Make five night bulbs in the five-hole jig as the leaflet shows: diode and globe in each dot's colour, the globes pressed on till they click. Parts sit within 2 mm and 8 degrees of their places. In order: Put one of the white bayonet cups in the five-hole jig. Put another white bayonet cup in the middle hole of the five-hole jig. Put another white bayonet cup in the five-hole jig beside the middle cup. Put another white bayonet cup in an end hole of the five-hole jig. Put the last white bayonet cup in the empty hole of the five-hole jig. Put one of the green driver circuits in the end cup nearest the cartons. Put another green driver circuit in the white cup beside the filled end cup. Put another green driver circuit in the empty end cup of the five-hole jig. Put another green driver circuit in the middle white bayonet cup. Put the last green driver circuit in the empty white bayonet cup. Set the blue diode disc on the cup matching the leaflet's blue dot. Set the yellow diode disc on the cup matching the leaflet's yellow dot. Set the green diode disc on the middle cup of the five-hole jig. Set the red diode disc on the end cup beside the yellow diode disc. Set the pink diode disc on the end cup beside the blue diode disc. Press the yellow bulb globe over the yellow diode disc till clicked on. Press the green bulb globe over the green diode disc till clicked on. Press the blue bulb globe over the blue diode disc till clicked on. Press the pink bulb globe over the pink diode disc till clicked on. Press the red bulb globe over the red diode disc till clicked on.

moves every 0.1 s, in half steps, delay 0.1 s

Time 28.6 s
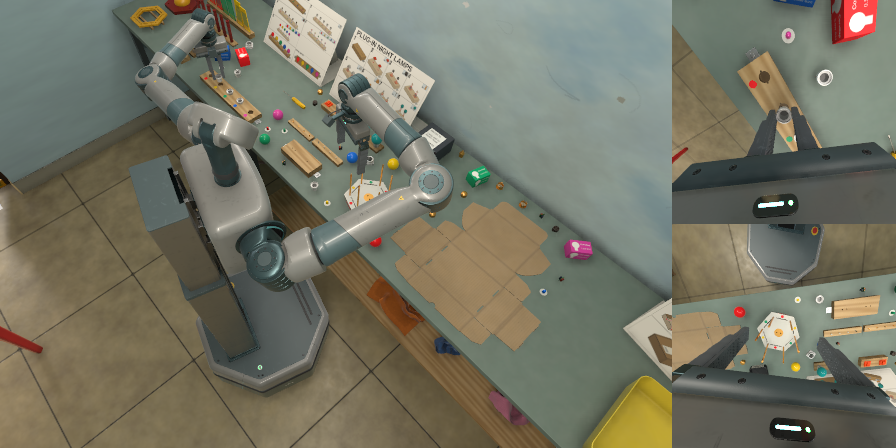C559 R516770475500600500457500590128e560715404 L378827634500600500594500533028e344767556

hold
hold
L500512498
L500526498
L500534498
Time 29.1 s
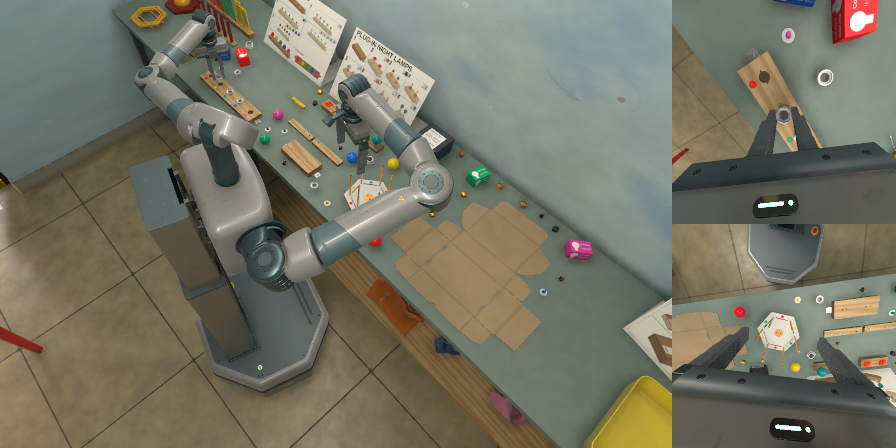C559 R516770475500600500457500590128e560715404 L378828634500600500594500533028e344768556

L499532496500498500500
L500520498500484498500
L500508498502470498500
L500504498502458500500
L500504498500458500500e504508501
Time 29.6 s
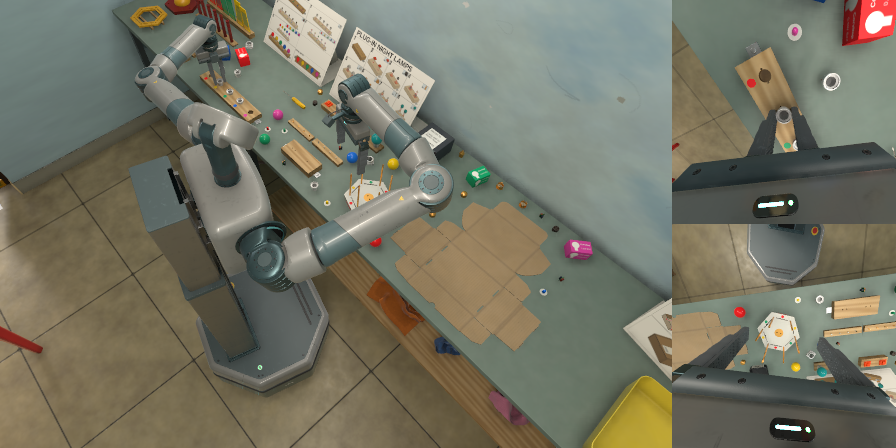C559 R516770475500600500457500590128e560715404 L378833634500600500590500543028e344768556

L500504498500480500500
L500504498500502500500
L500506498502510500500
hold
hold
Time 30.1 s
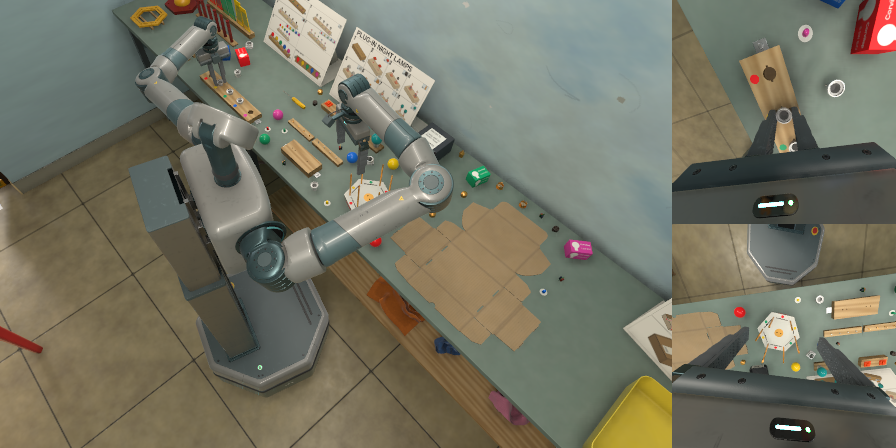C559 R516770475500600500457500590128e560715404 L378834634500600500586500551028e344769555

hold
L500498498500502500516
hold
hold
L500496498
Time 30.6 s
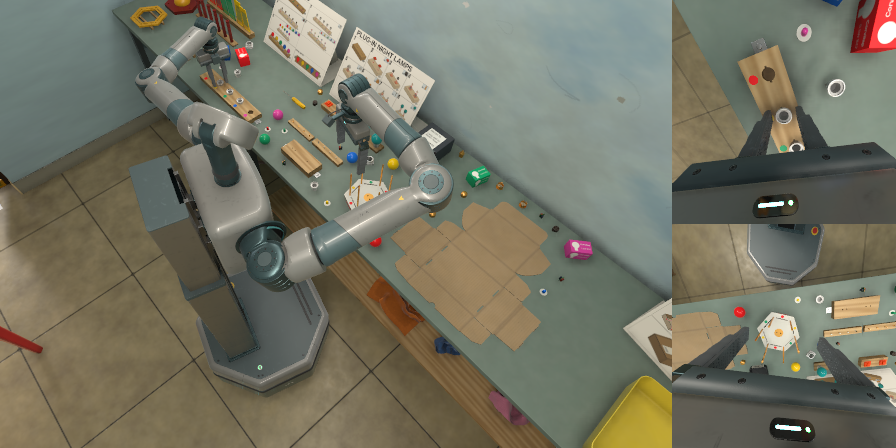C559 R516770475500600500457500590128e560715404 L378835634500600500587500550044e344769555

hold
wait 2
L500474498
L505450503
L525442526
L546450550
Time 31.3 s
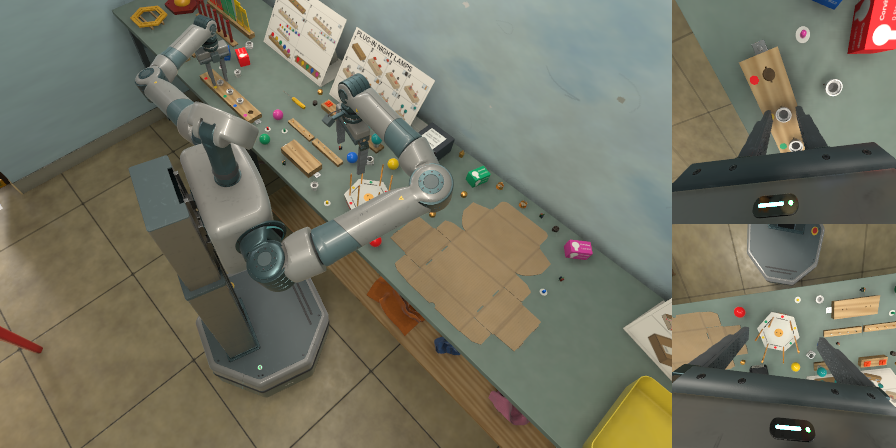C559 R516770475500600500457500590128e560715404 L379831634500600500587500550044e344768556

L565470573
L572486580
L565496573
L552498557
L529498535
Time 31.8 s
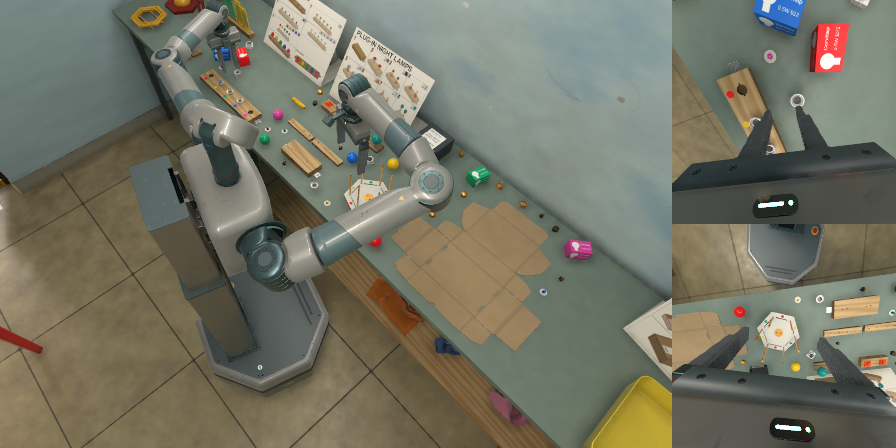C559 R516770476500600500457500590128e560715404 L391826648500600499587500550044e360757569

hold
hold
L500496498
hold
hold
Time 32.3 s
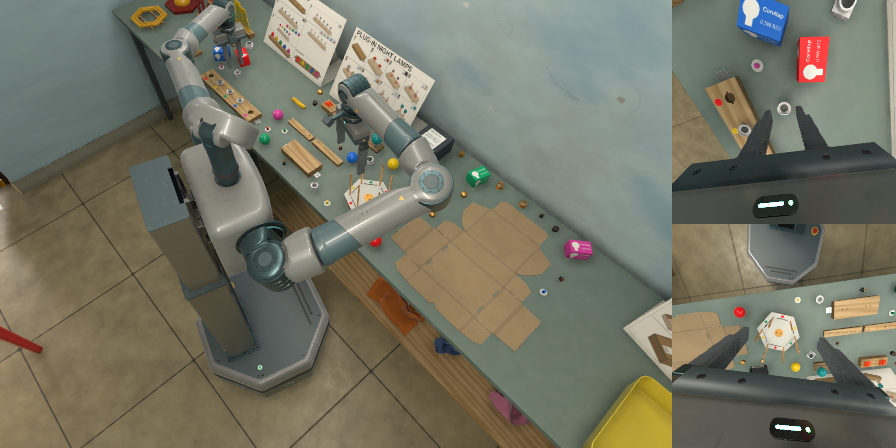C559 R516770475500600500457500590128e560715404 L395826653500600500587500550044e366754572

hold
hold
L499496494
hold
hold
hold
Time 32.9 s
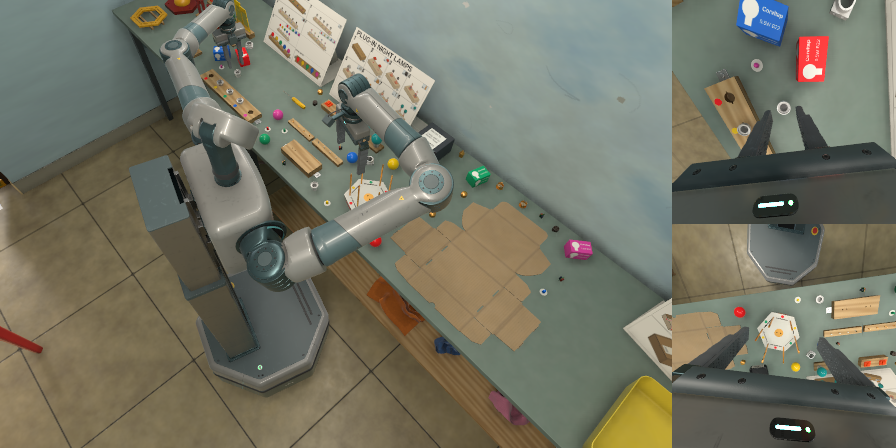C559 R516770475500600500457500590128e560715404 L395826653500600500587500550044e366754572

L497524496
L497548496
L497556496
L500544498
L500528498
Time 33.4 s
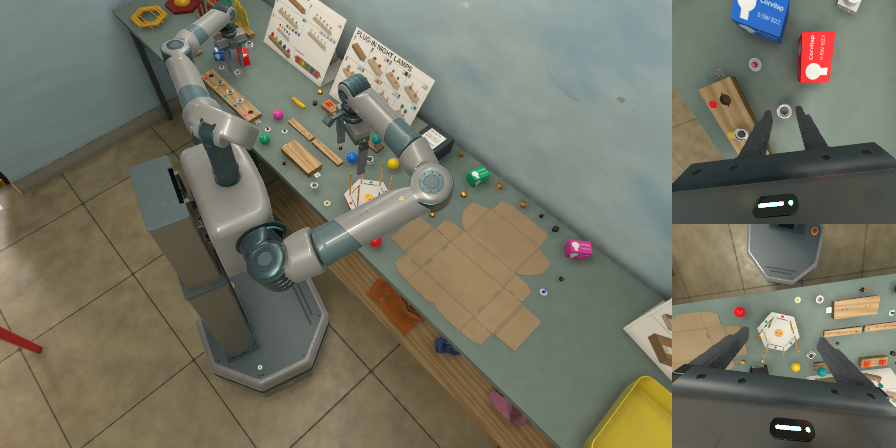C559 R516770475500600500457500590128e560715404 L395832653500600500587500550044e366754573

L499514496
L499506496
hold
hold
hold
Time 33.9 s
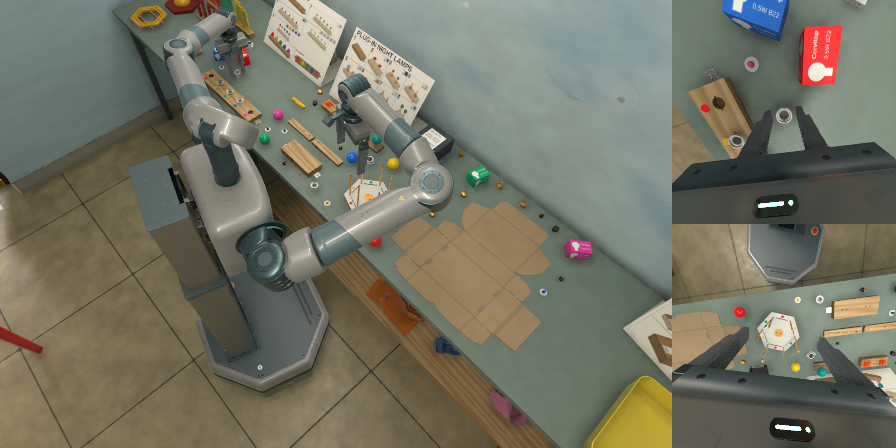C559 R516770475500600500457500590128e560715404 L395837653500600500587500550044e367753573

L499496496500500500460
L499496496500500500460
L499496496500500500468
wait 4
L499492496
L499484496
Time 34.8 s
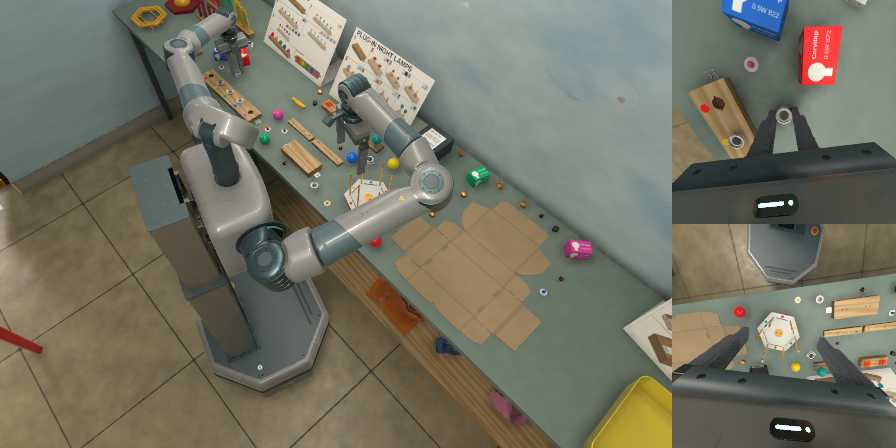C559 R516770475500600500457500590128e560715404 L395837653500600500587500550029e368753573

L499468496
L497454496
L499446494
L499448496
L499462496
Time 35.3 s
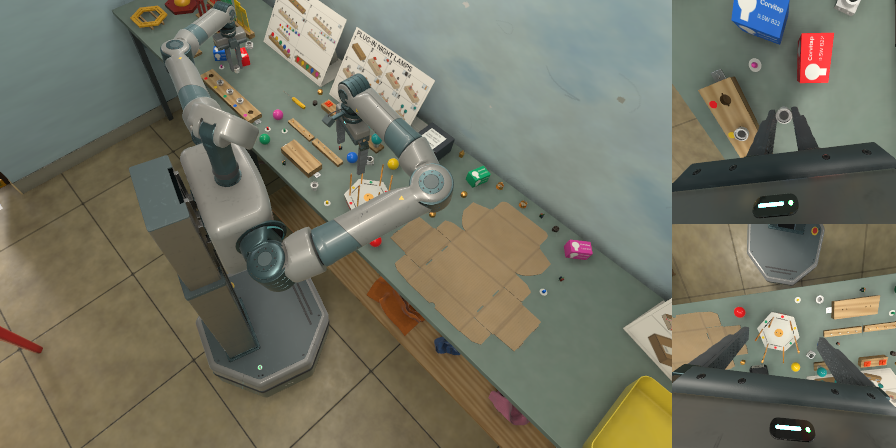C559 R516770475500600500457500590128e560715404 L395829653500600500587500550029e366754572

hold
hold
hold
hold
L489476494500490500500
L476460492500478500500
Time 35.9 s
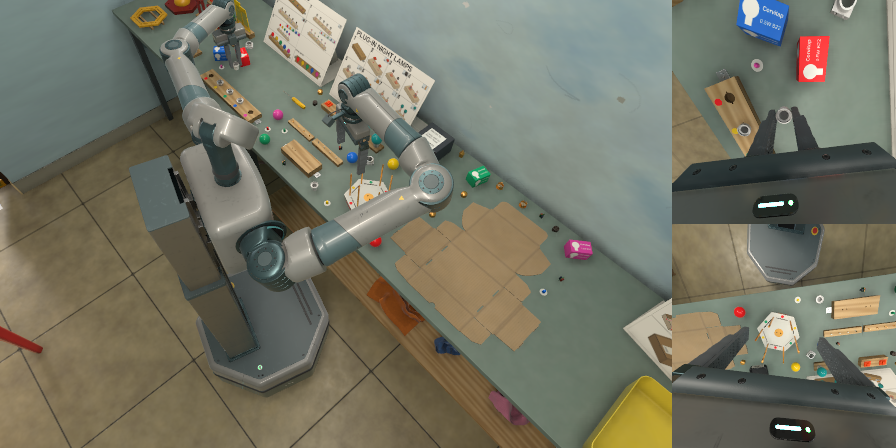C559 R516770475500600500457500590128e560715404 L395826653500600500587500550029e366753572

L451460489500452498500
L428474483500428500500
L409488481500410500500
L401496480500404500500
L401502480500404500500
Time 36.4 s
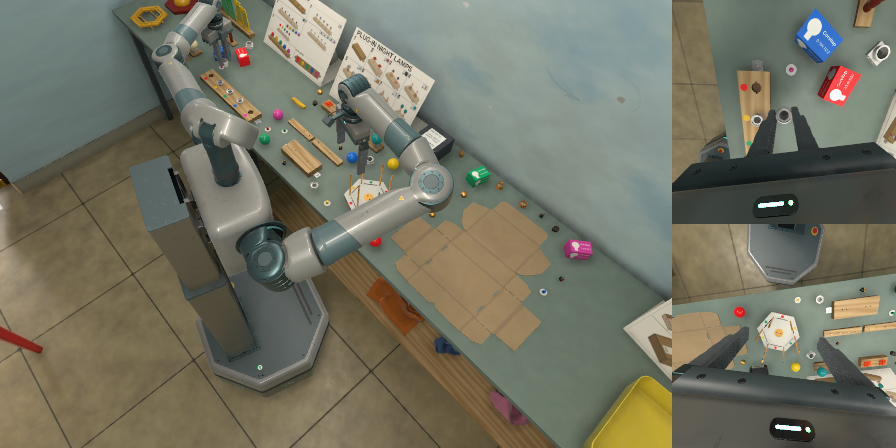C559 R516770475500600500457500590128e560715404 L382820651501600500556500583029e359756569

L409508481500410500500
L432524485500432502500
L457536488500458502500
L478530494500480502500
L491516496500492500500
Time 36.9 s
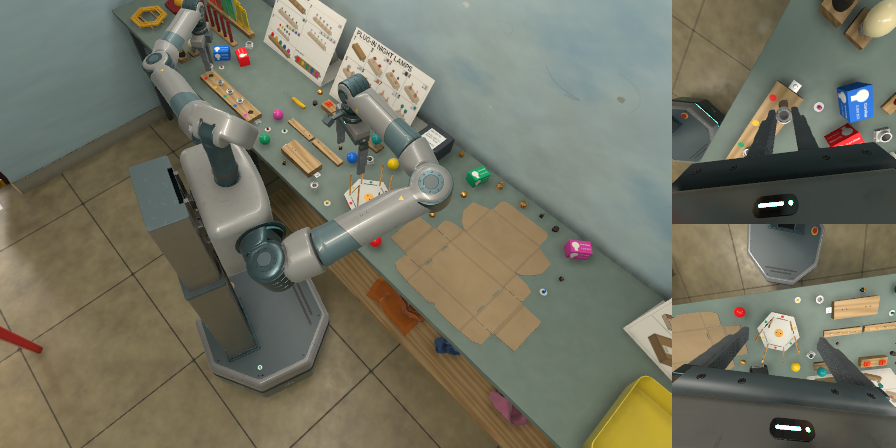C559 R516770475500600500457500590128e560715404 L367825648500600500507500600029e352759563

hold
hold
hold
L500512498
L500526498
L500534498e506510501
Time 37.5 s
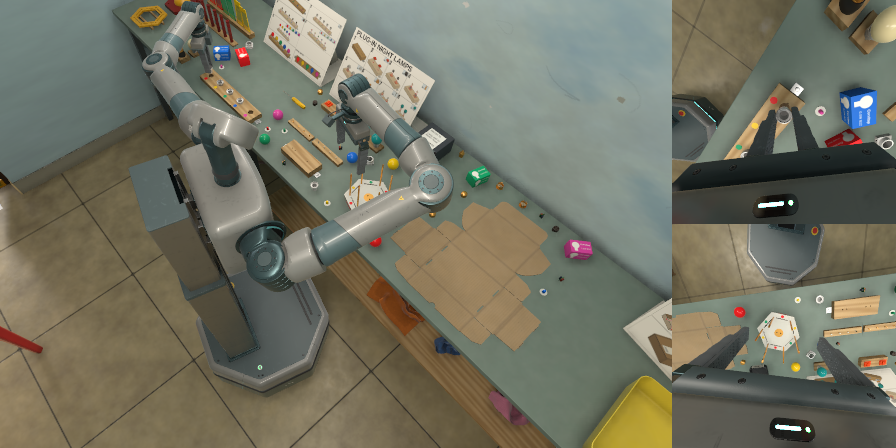C559 R516770475500600500457500590128e561715404 L366827647500600500505500600029e351760563

L500530498502498500500e504512501
L500520498502484500500e504510501
L499508496500470500500e507506503
L499502496500458500500
L499504496500458498500
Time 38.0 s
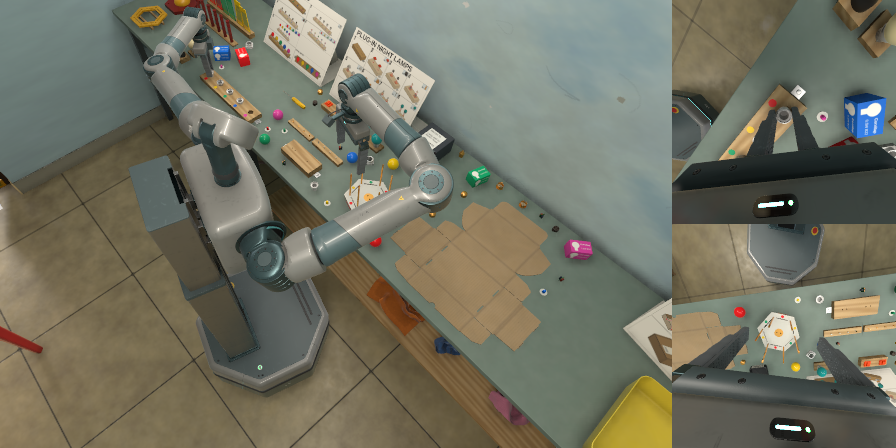C559 R516770475500600500457500590128e560715404 L366832648500600501495499600029e352762563

L499508496500480498500
L497512496500502500500
L497512496500512500500
hold
hold
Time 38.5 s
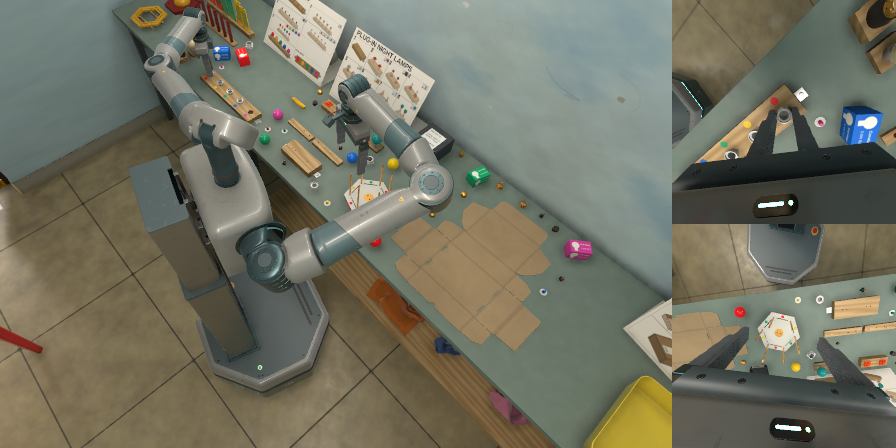C559 R516770475500600500457500590128e560715404 L366832648500600501486499599029e352762563

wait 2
L497508496
L497504496500504500500
L497502496500522500500
L497502496500542500500
L497502496500558500500
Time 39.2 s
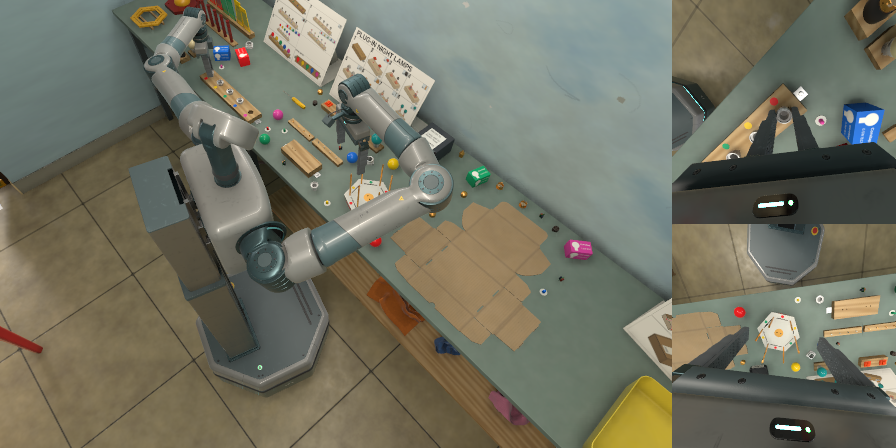C559 R516770475500600500457500590128e560715404 L366832648500600500490500600029e352762563

L499502496500564500500
L499502496500566500500
L499502496500566500500
L498502498500566500500
L498502498500566500500e507504507
